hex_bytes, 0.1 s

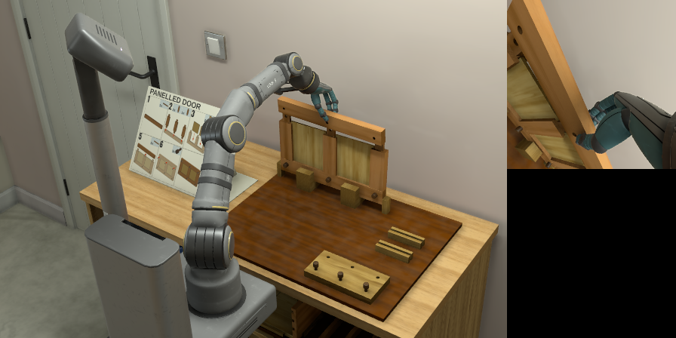R 151 992 1806, 31 92 -24, 61 1 80, 16, tips 13 19 104, 19 48 105, 5 47 105. Base. Camera 1269, -3 54 84, 100 6 0

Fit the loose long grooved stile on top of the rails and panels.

7F98057E98267DC7EFFB0800800800800800800800800800800800800
